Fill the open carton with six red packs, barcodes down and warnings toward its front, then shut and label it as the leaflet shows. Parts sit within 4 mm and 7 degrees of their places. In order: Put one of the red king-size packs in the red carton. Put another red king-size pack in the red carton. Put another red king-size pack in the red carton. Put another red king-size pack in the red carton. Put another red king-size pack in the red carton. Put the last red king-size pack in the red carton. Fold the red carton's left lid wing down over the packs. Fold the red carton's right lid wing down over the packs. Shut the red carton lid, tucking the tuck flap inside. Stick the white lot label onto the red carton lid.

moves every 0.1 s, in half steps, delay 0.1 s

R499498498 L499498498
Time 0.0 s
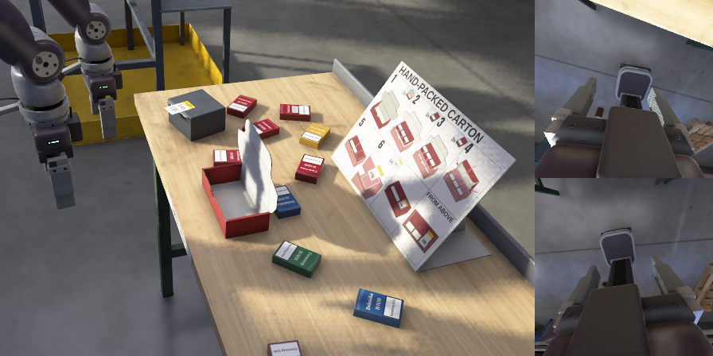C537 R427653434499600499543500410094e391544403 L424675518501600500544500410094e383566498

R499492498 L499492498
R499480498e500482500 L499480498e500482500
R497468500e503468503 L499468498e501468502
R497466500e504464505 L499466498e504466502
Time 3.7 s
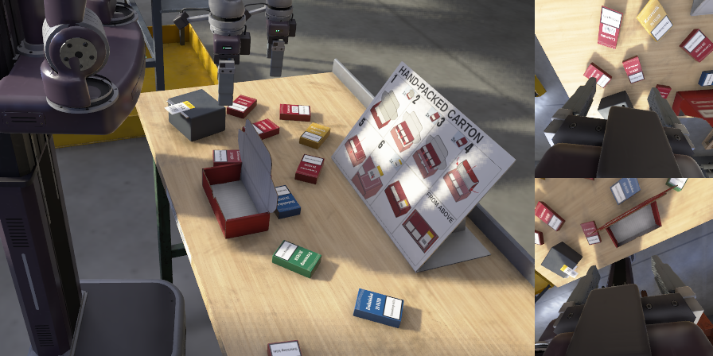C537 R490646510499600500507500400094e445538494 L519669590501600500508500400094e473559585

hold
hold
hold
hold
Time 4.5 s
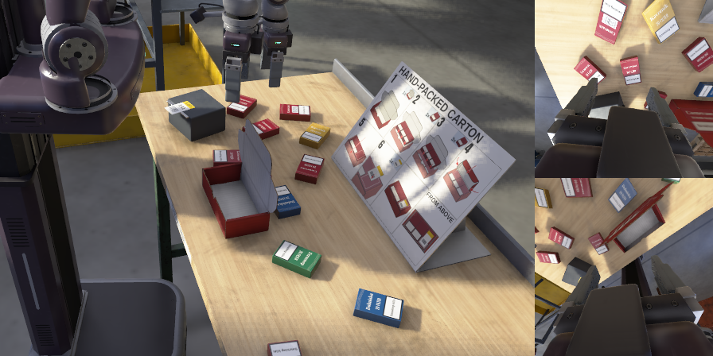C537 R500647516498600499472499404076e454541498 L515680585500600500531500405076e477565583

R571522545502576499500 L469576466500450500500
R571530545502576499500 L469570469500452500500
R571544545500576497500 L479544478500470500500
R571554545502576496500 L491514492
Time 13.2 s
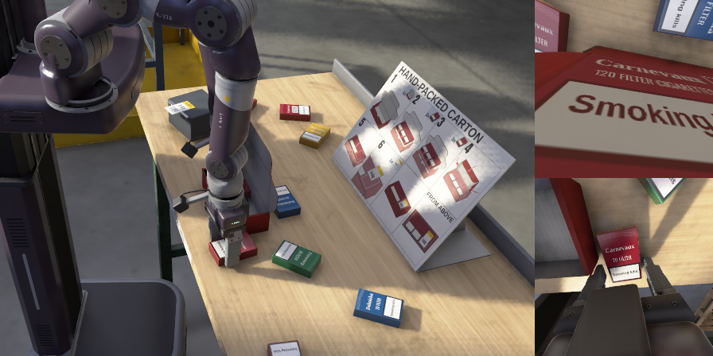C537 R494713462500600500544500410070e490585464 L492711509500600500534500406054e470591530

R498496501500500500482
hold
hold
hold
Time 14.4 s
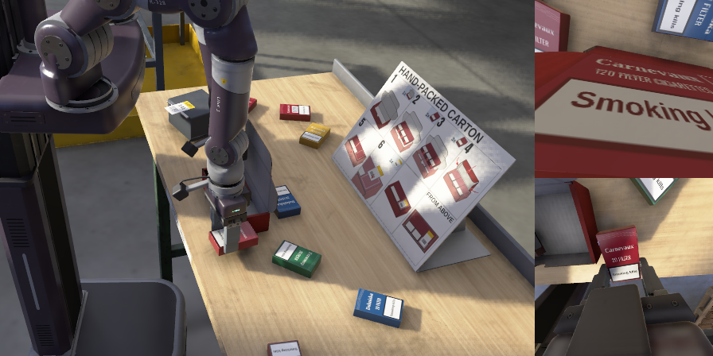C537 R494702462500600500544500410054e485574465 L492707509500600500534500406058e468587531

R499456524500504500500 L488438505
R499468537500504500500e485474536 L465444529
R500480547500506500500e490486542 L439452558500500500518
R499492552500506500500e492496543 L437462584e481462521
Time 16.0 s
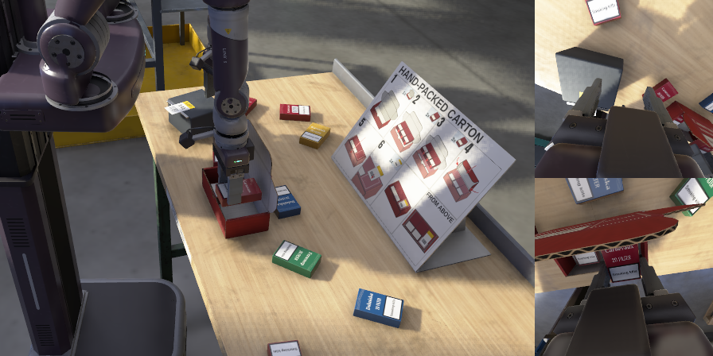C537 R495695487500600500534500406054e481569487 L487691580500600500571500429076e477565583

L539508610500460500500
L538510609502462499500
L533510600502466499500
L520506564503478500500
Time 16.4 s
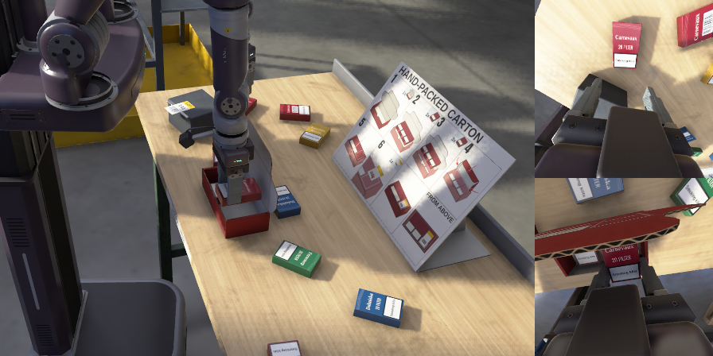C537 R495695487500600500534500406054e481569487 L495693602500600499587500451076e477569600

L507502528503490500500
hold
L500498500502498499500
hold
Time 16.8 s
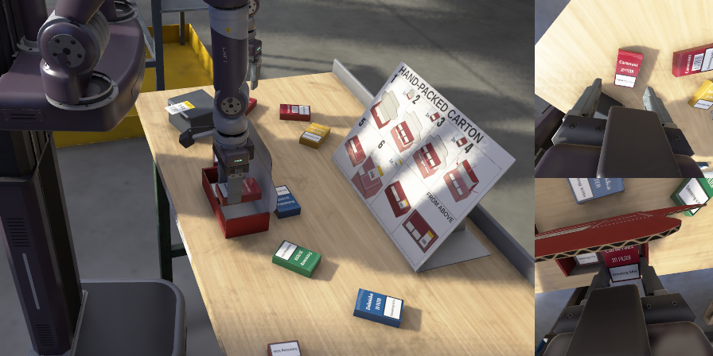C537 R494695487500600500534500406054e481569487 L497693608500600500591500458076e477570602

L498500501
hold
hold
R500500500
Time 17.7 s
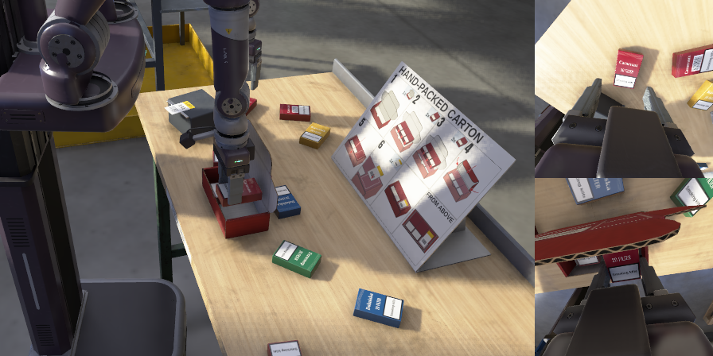C537 R495695487500600500534500406054e482570487 L497694608500600500591500458076e479573602

R508546506 L502590490500502500500
R504546502 L502570496
R497544500 L496538498
R497540500 L496510498502500499476
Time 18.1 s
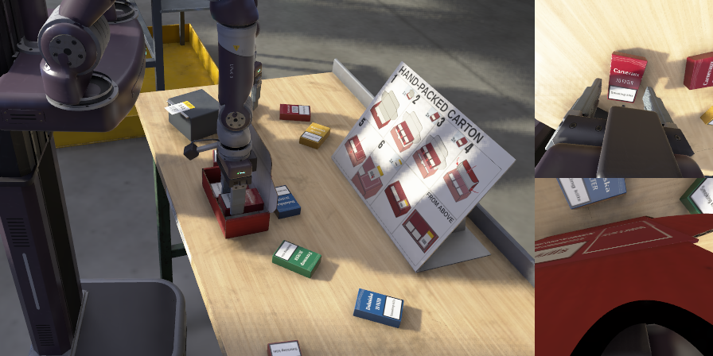C537 R496706488499600500534500406054e487580488 L498711607499600500590501457076e485586603

R500532500
R503522500
R503510500
R500502500500500500504 L497494500
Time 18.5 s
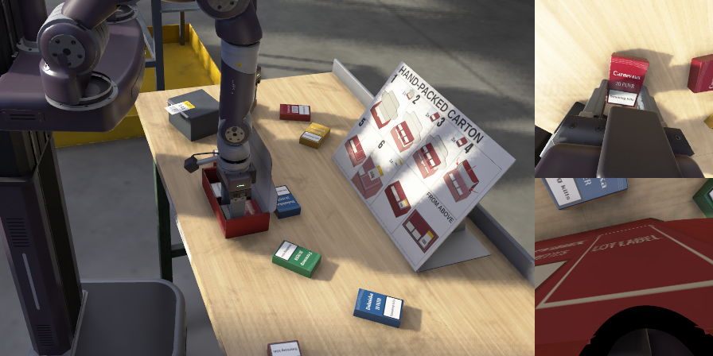C537 R497712488500600500534500406054e489585488 L498712607500600500591500458054e485586602

L497470500499500498497
L496442495499502498500
Re463506499 L493424470500512500500e489464496
R497494500 L487420441501522502500
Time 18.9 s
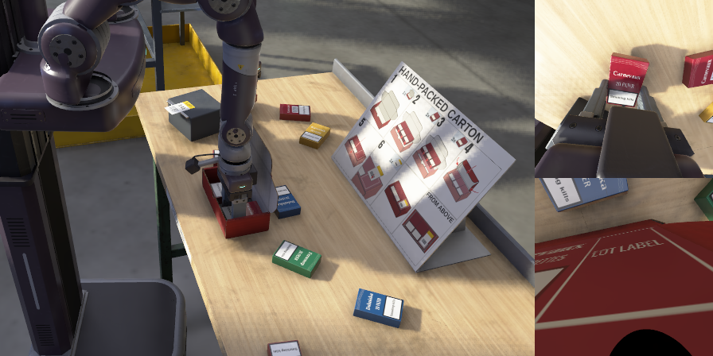C537 R497712489499600500534500406058e486585488 L498704606500600500590499456054e482577600

R497474500 L486420423501528502500
R498458501 L486424418500530500500
R497464513 L485432413498534501500
R496482529500500500462 L483440410498536501500
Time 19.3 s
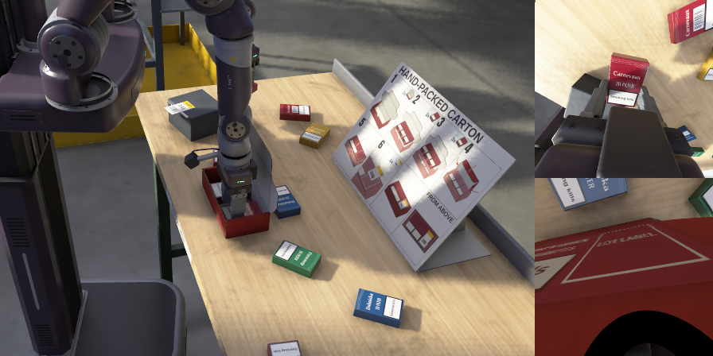C537 R497707489500600500533500406058e482580489 L495688590501600501579500439054e476562586

R495500551 L480456404498538501500
R494510559500500500460 L481474399498540501500
R495508541500500500480 L480496394498542501500
R496504517 L480514394498542501500
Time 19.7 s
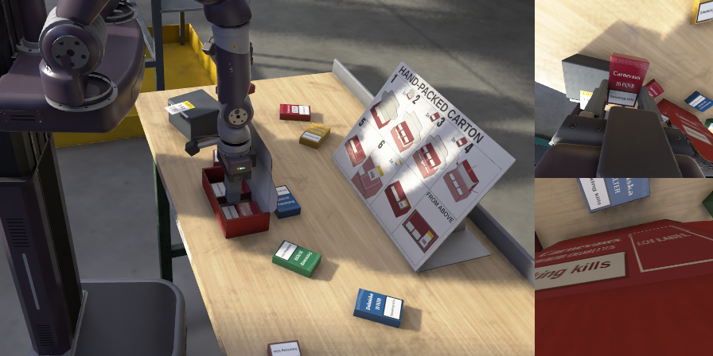C537 R496707499500600499534499406000e482581497 L492680570501600501559500419054e470557570

R497510503 L481530396498540501500
R497518500 L482538403498536501500
R500522500 L487526441497522500500
R498520501 L492510478
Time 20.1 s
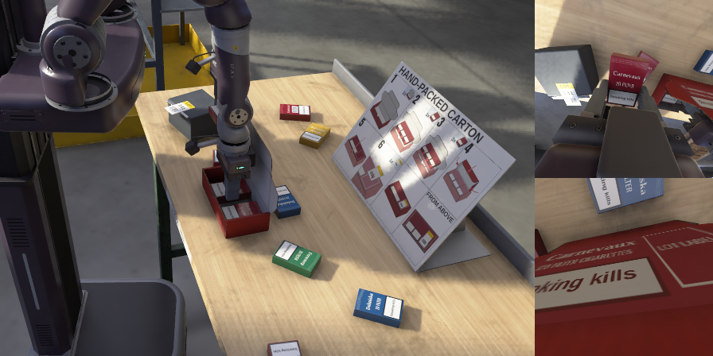C537 R496710500500600500534500406000e483584498 L488686549500600501535501406054e471562556

R497514505e496516501 L496502498497502500500e503502497
R495508509
R493502514
R491500518
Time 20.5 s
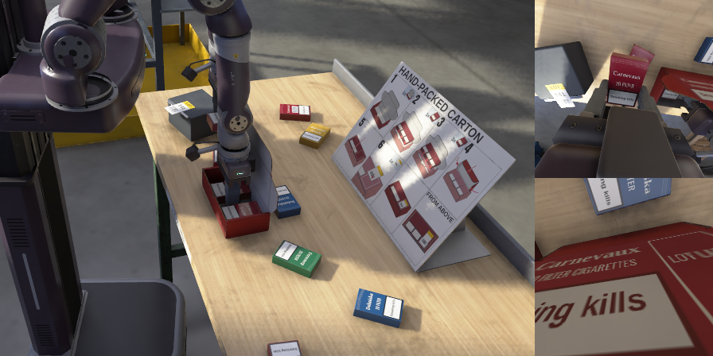C537 R495713501500600500533500406000e482587499 L488687549500600500534500406054e471563556

R493498514 L499498498
R497498505
hold
hold
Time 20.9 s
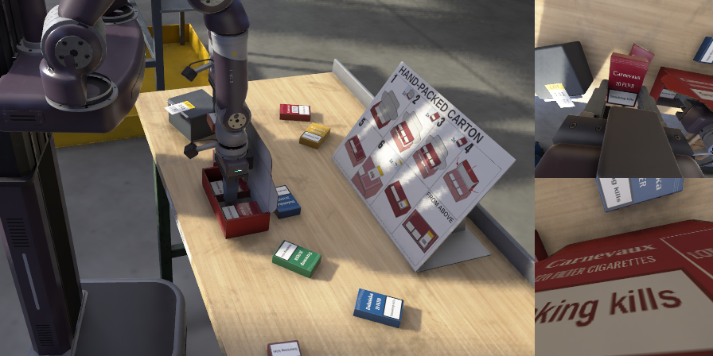C537 R495713503500600500534500406000e482586500 L488687548500600500534500406054e471563556

R495498507
R495498512
hold
hold
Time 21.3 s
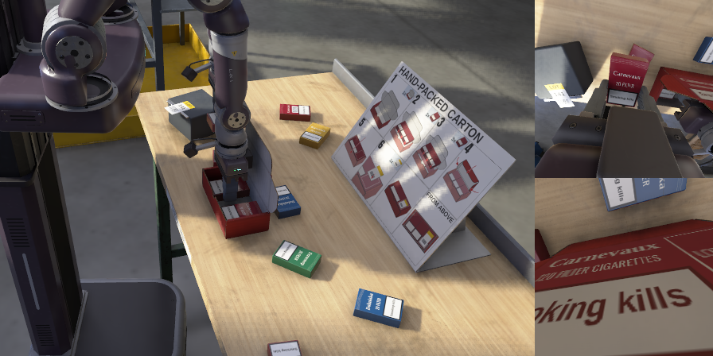C537 R494713504500600500533500406000e481586501 L488687548500600500534500406054e471563556

hold
R497500503
R495500504
hold
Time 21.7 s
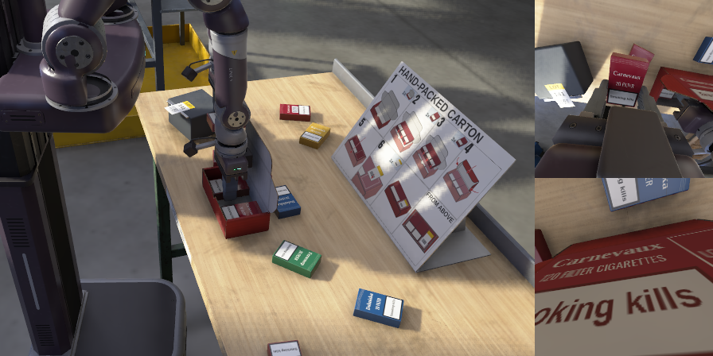C537 R494713505500600500533500406000e481587501 L488687548500600500534500406054e471563556

R499498498
R506498479
R512498461
R512498461
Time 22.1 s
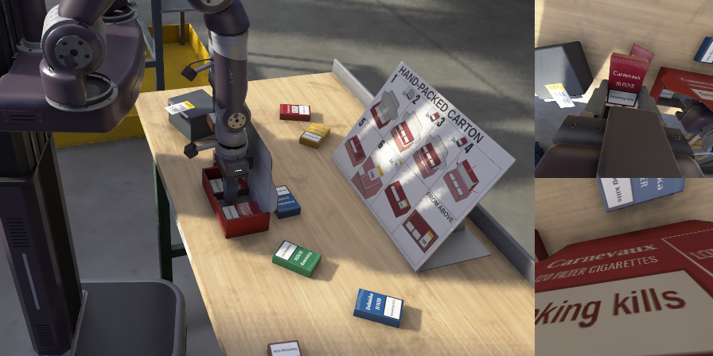C537 R496713501500600500534500406000e482586498 L488687548500600500534500406054e471563556

R508498472
R506498482
R504498486
R501498492
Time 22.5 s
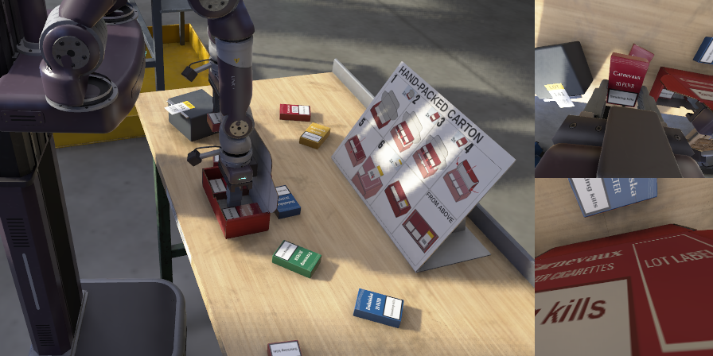C537 R497713496500600500533500406000e484587494 L488687548500600500534500406054e471563556

R499494496
R496472498
R494446499 L490498498
R493434501e487466500 L457500479e476500478
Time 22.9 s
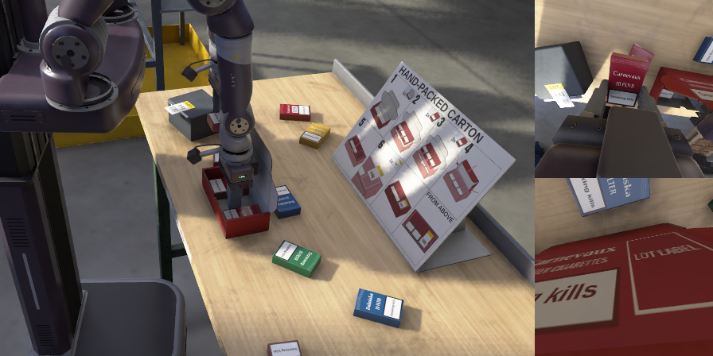C537 R497707495500600500534500406000e482581494 L488687548500600500534500406054e471562556

R491436492500504500500e494468502 L425504453e459502454
R486448455500520500500 L429510424
R484462412500538500540 L458512402
R485472391501548502540 L493516391
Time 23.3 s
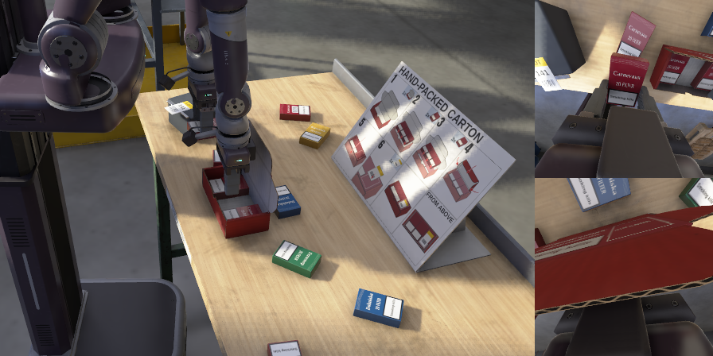C537 R495696486501600500520500402000e478571486 L475689534500600500534500406054e463564543

R488474388501550502540 L525516389
R492476390498552501540 L545514395
R495478390497552500540 L555514400
R502482389497554500536 L560514403
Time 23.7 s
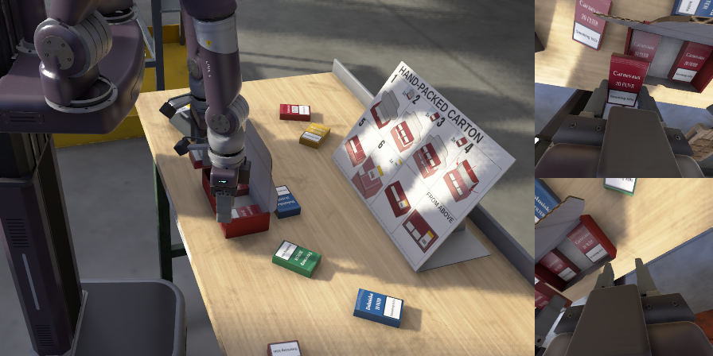C537 R493692463500600501484501401052e474567470 L483693511500600501534501406054e463572532

R508484387498554501500 L559512412
R516488388498554501500 L538506442499500498500
R524492391498556501500
R534496397497556503500
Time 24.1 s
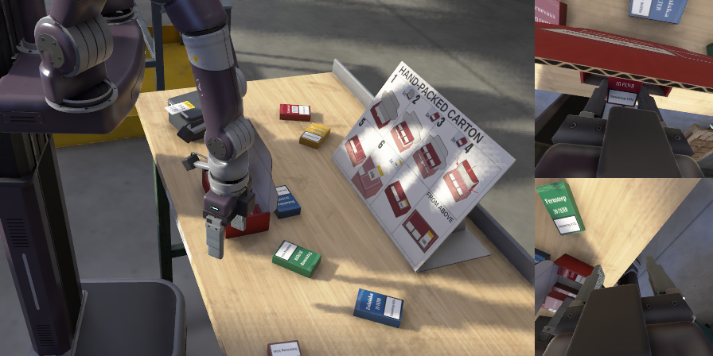C537 R497690440500600501447501416076e471569456 L491695499500600501534501406054e465580528

R544500399497556500500
R552504403497554500500 L500498503
R559508405497552500500
R564512408497552500500
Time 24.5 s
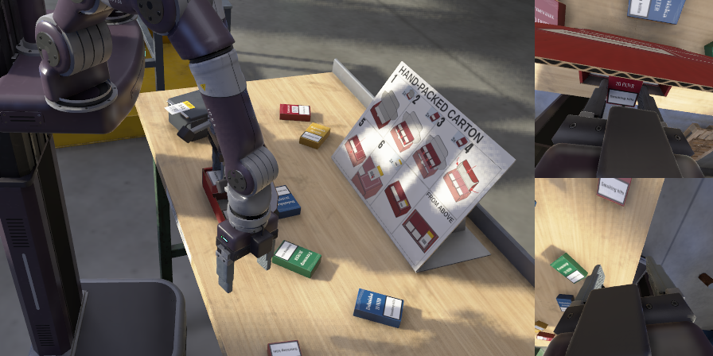C537 R508691419499600501418500442076e475577446 L492694499500600500534500406054e465580528

R568514413499552498500
R567516418499550498500
R562514425497546497500
R541510453497530497500
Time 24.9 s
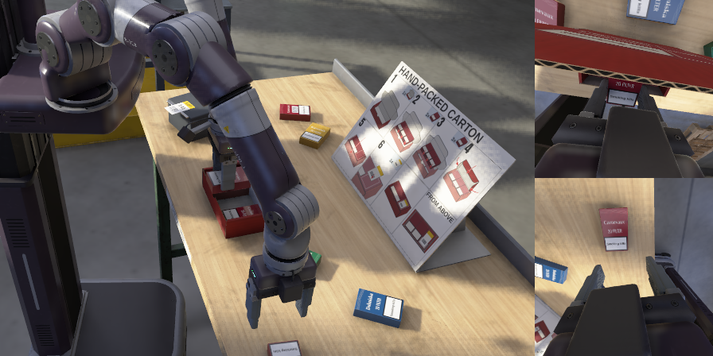C537 R522694401499600501403499475076e481594437 L492694499500600500534500406054e465580528

R517504480
R503498497
Re498516504
hold
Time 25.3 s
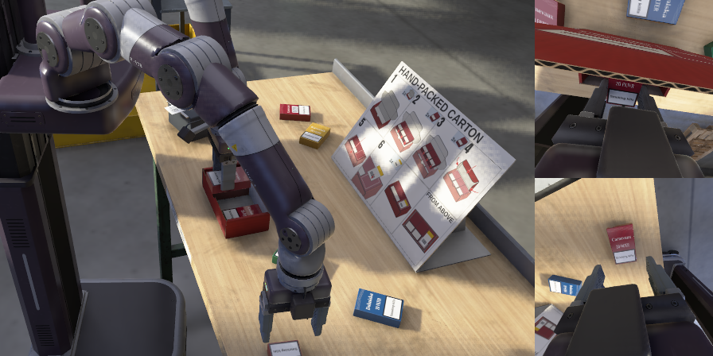C537 R524695399500600500402500480076e481597437 L492694499500600500534500406054e465580528

hold
R497542500500502500500 L513510503511500504500
R497582500 L522522505522498508500
R497592500500502500500 L518534503526498510500
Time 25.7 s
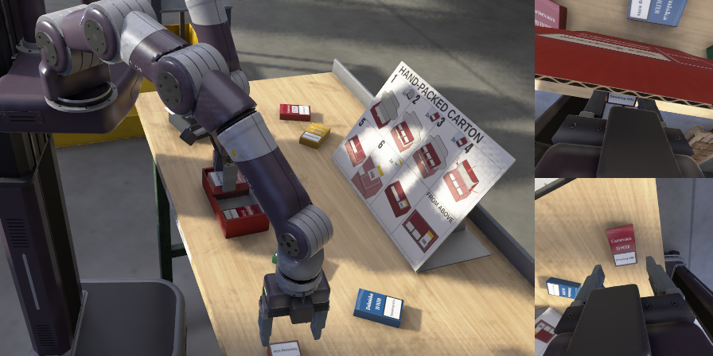C537 R524703399500600501402500481076e482605436 L494697499497600508534508406054e467585526

R499570498 L507540502522500508500
R497538503 L500538503
R495510504499500498476e497522503 L497530503503500500500e502524496
L500516500e502522493
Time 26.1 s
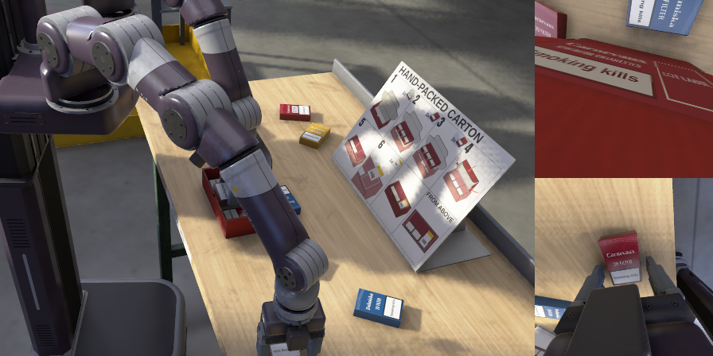C537 R524714398500600500402500481076e482614436 L495705499493598518534519408054e469596523

L502506496497500497500e500512497
L500506497484500493500
R498494501 L498506501470500489500
R497470503500500500497 L499508508474500490500
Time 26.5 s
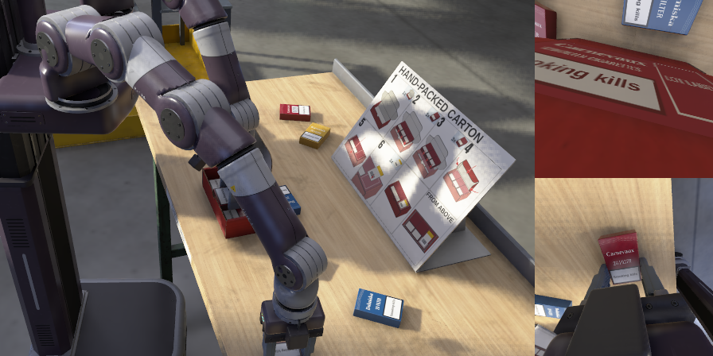C537 R524713398500600500402500481054e482614436 L496707498497600507534508406054e469594524

R492444506500498500500 L500508510484500493500
R464438519499486498500
R432450541500474500500 L498500504497500500504
R420460564500462500500
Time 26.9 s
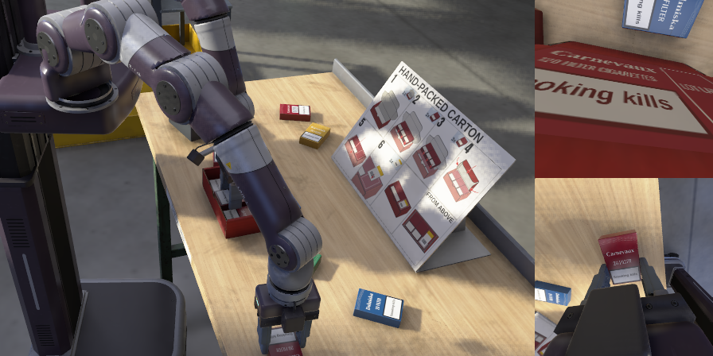C537 R518703402501600500404501472054e479598438 L496708499500600500534500406058e470592526

R427468578500456503500
R436472589500452503500
R443476594501450502500 L498496501
R447480599501448502500 L496480498
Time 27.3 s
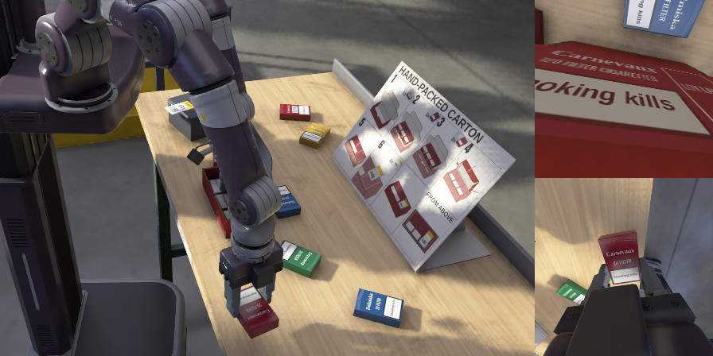C537 R504697420501600499419500441054e473582446 L496708500500600500534500406058e470592526

R451482601503448503500 L493460498
R455484602503448503500 L492448499
R459484604501448502500 L487450506
R463488606501448502500 L462460529
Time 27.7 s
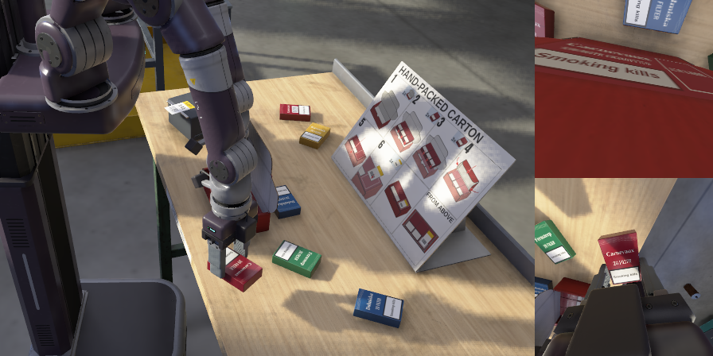C537 R495694440500600499446500416054e470573457 L495699499500600500534500406058e468584528

R467490608501448502500 L434468558500502500518
R470492608501448502500 L427474578500504500500
R473494611501448502500 L435476591501506502500
R481496612501448502500 L451478601501506502500
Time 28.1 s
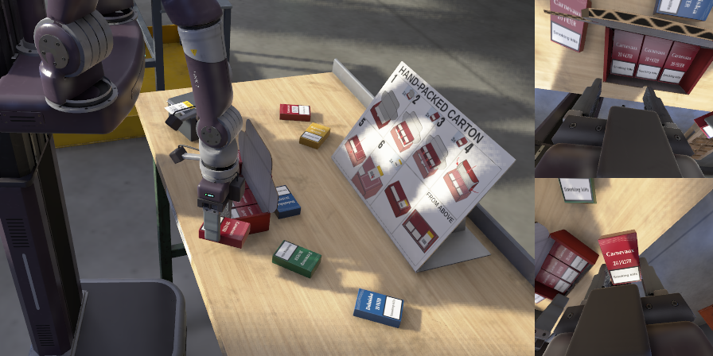C537 R489692462500600499481499402054e469568470 L481693514501600500532499405076e463572533

R487498612502448499500 L467480608501506502500
R491502611503450500500 L485486611501508502500
R498508611503450500500 L502488612501510502500
R516516607503456500500 L519492611501510502500
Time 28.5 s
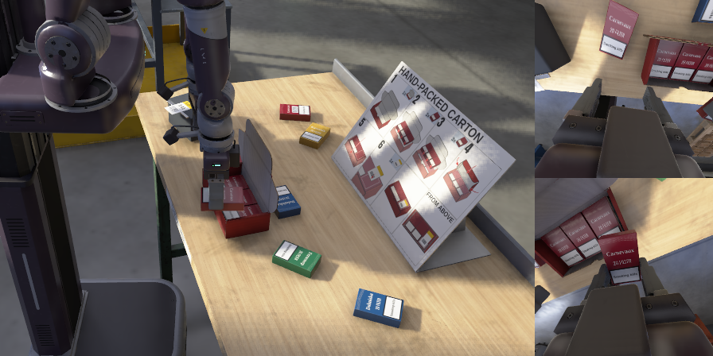C537 R488693488500600499521499402054e471568486 L478690540500600499525499403076e465565546

R529518595502464499500 L534496607501510502500
R524512560500478500500 L550500601500510500500
R508504525 L559502596502510499500
R499500506503498500500 L564504590502508499500
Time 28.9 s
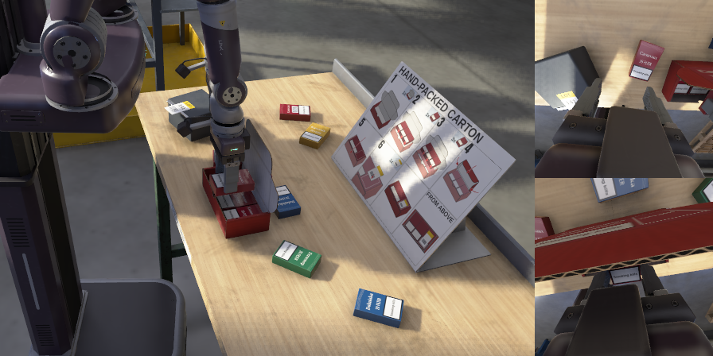C537 R493696498500600499534499406054e473571495 L488690558500600499519499402076e473565563

L570504585502508499500
L579506583502510499500
L582508583503510500500
L585508580502508499500
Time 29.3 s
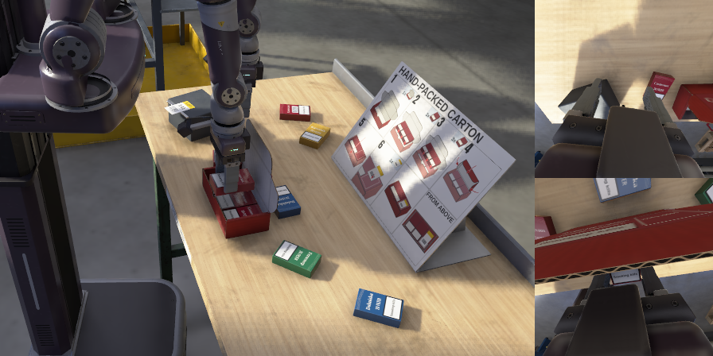C537 R492696498500600500534500406054e474571495 L504691575499600499512499401076e480569577

L587508576503508497500
R497498500 L587508573503510497500
L587510571502510499500
L588510572502508499500
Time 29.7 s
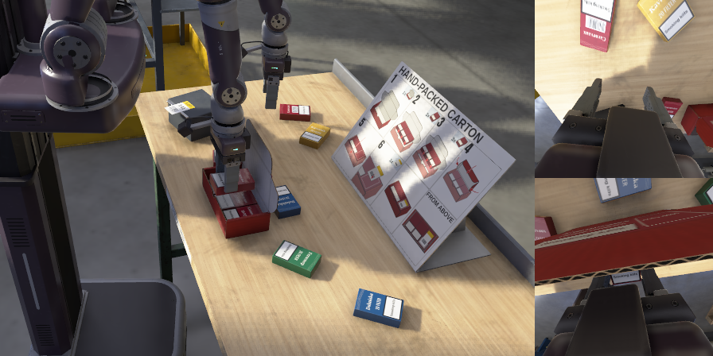C537 R492696498500600500534500406054e474571495 L522693590499600499506499400076e486577587

L588510572502508499500
L587510571500510497500
L579508564500508497500
L550504542
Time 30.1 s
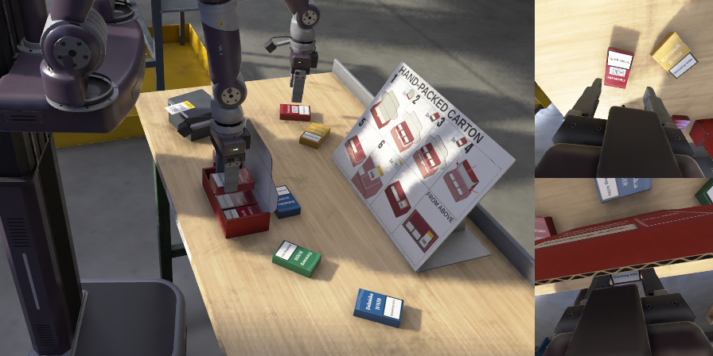C537 R492696498500600500534500406054e474571495 L541695606499600499500499400076e491590595

L522502518503502497500
hold
hold
hold
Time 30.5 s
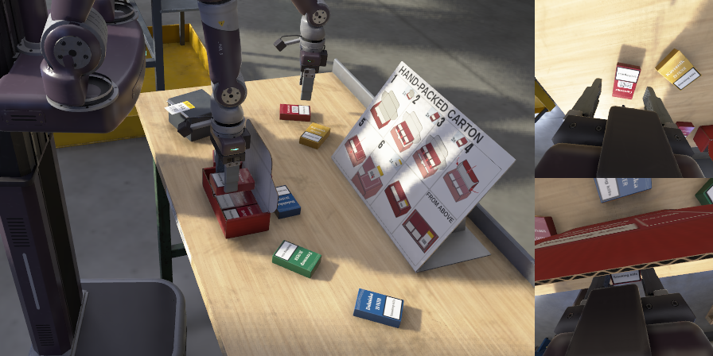C537 R492696498500600500534500406054e474571495 L543696607500600500499500400076e492592596

hold
R509502480 L501540494500502500500
R518506462 L500578487
R523510452 L498584488
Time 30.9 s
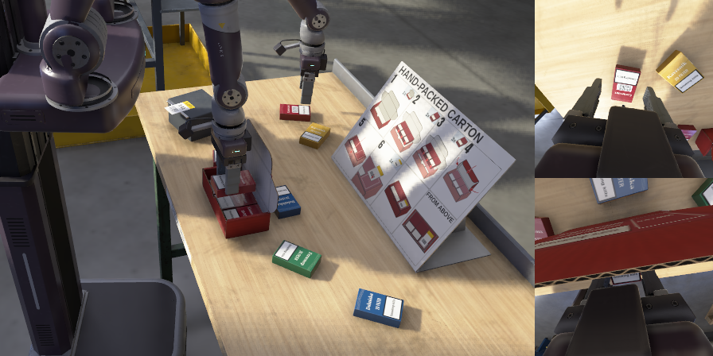C537 R494697494500600500534500406054e475572492 L543704606499600500498500400076e494599596

R521512454 L499564496
R514526470 L497536500
R505538488 L496512501499500498476
R502536499
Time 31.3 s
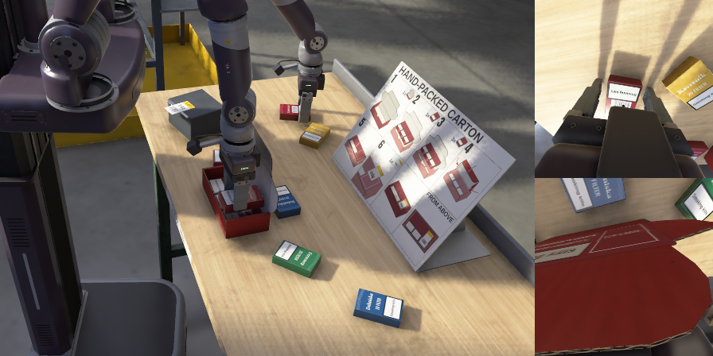C537 R498702488499600500534500406054e479577488 L543713605500600500498500400071e495607596

R503526500
R503514500
R500504500499500498504 L499494498
R497498500 L499470498502500499497
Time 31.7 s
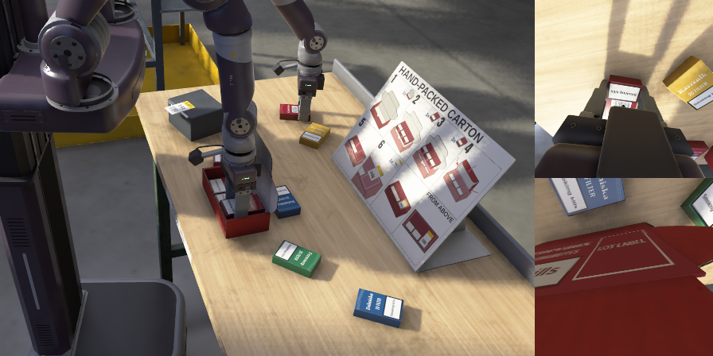C537 R499706488500600500534500406058e481581488 L543713605500600500498500400054e495607596

L499438498
L499406498
R496494498 L497388500
R493470498 L497380500
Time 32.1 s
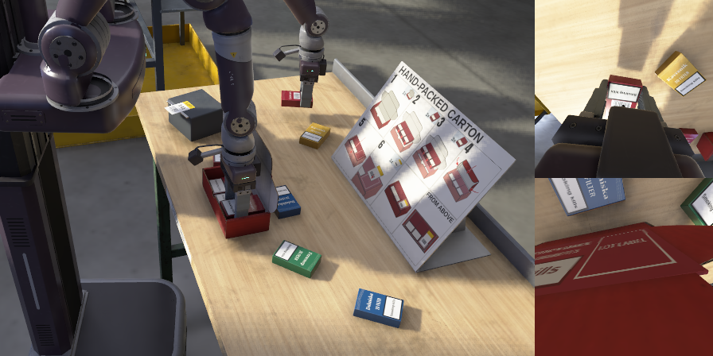C537 R498706488500600499534500406058e481580488 L543696605501600500498500400054e492592595

R490450503503500500500 L498388501
R484462531510500502500 L497428500
R480486561515500506462 L497472500
R480502579519500507500
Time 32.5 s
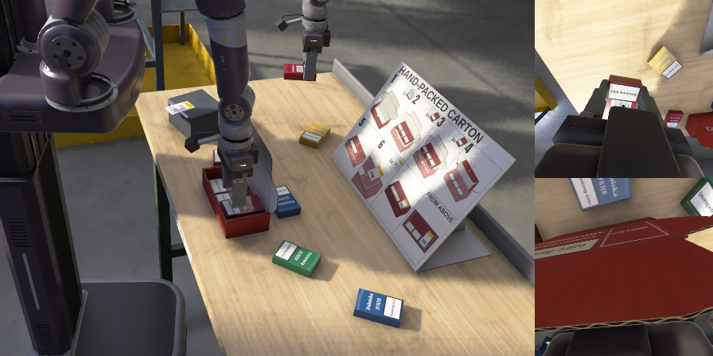C537 R495699494498600505534505406053e477575490 L543680605501600500498500400054e489581595

R481506581519500507500
R482512569515500506500
R483520555511500504500 L497496500
R486528543
